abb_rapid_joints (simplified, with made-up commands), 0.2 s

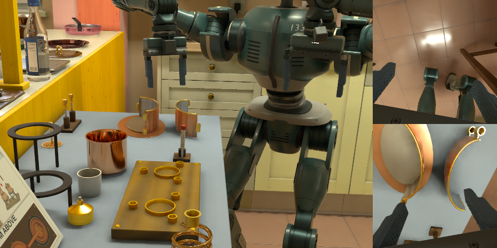R joints 131 56 -117 116 -68 79 5, 411 -217 136, 10 12 -99, -75 66 0, 83. L joints 118 41 -98 97 -68 97 -124, 450 182 178, 0 0 -100, 0 -100 0, 110. Torso joints 254. Base. Camera 1533 378 427, -86 -41 -31, -44 90 2
T_ROB_R: MoveAbsJ [130.6,55.7,-116.9,115.7,-67.7,78.7,5.4], v10, fine, tool0;
T_ROB_R: g_MoveTo 82.7;
T_ROB_L: MoveAbsJ [117.6,41.2,-98.2,97.5,-68.2,97.4,-123.7], v10, fine, tool0;
T_ROB_L: g_MoveTo 110.0;
Set_torso [253.6];
Set_base [0.0,0.0,0.0];

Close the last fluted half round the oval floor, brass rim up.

T_ROB_R: MoveAbsJ [130.0,48.2,-117.2,111.5,-65.4,81.0,14.5], v150, fine, tool0;
T_ROB_R: g_MoveTo 87.7;
Set_base [-0.1,0.0,0.0];
